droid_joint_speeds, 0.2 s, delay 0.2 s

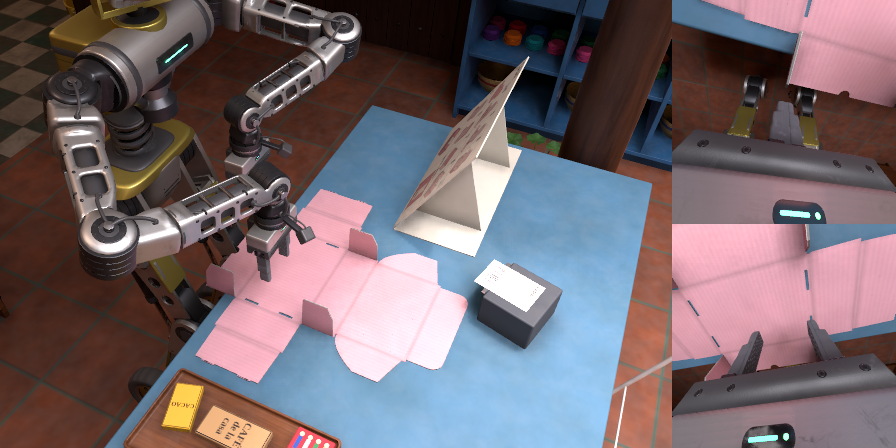R joints 72 46 -88 112 75 -85 68, 392 -165 88, 0 1 -100, -3 -100 -1, 63. L joints 81 14 -107 125 71 -79 112, 242 10 77, 0 0 -100, -3 -100 0, 0. Torso joints 422. Base. Camera 826 -891 1023, -28 66 -70, 92 40 1

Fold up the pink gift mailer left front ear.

[-0.15, -0.14, -0.23, -0.21, -0.19, 0.29, 0.03, 0.37, -0.06, -0.01, -0.05, -0.07, -0.07, 0.05, -0.03, 1.00, -0.001, 0.000, 0.000, 0.00]
